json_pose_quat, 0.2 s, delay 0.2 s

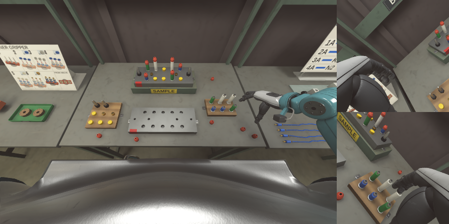R 360 -368 202, 0 0 -100, 98 20 0, 96, tips 15 -12 123, 23 106 124, 6 106 125. L 350 470 475, 0 0 -100, -100 0 0, 93, tips 15 8 124, 23 -98 125, 6 -102 125. Base. Head 0 60. Camera 97 0 635, 50 0 -87, 0 -100 0
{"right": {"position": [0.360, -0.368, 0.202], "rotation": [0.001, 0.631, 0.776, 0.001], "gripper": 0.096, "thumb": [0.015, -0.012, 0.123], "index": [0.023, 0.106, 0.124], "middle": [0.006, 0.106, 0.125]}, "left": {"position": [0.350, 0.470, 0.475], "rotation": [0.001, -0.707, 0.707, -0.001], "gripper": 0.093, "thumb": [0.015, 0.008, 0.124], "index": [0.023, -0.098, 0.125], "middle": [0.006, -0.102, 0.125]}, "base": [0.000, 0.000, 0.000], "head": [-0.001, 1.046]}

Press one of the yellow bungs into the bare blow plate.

{"right": {"position": [0.360, -0.367, 0.201], "rotation": [0.000, 0.631, 0.776, 0.002]}, "left": {"position": [0.353, 0.443, 0.389], "gripper": 0.055, "thumb": [0.015, -0.012, 0.124], "index": [0.024, -0.077, 0.125], "middle": [0.007, -0.082, 0.125]}}
